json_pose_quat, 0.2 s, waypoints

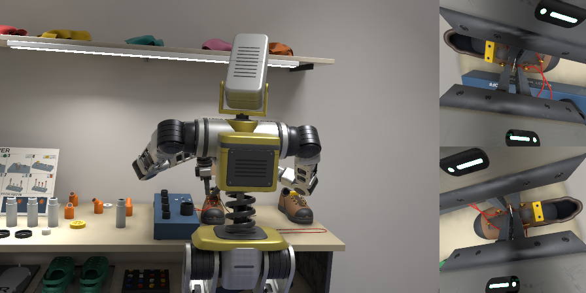R 484 9 120, 20 51 -83, 98 -11 17, 4. L 487 40 126, 16 -16 -97, -98 11 -18, 13. Base. Camera -1253 268 554, 98 -15 -13, -15 -99 6
{"right": {"position": [0.484, 0.009, 0.120], "rotation": [0.122, -0.697, -0.656, -0.262], "gripper": 0.004}, "left": {"position": [0.487, 0.040, 0.126], "rotation": [0.007, -0.656, 0.746, -0.113], "gripper": 0.013}, "base": [0.000, 0.000, 0.000]}

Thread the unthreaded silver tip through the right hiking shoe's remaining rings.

{"right": {"position": [0.486, 0.008, 0.120], "rotation": [0.109, -0.702, -0.658, -0.248], "gripper": 0.000}, "left": {"position": [0.489, 0.042, 0.125], "rotation": [-0.012, -0.655, 0.744, -0.127]}}
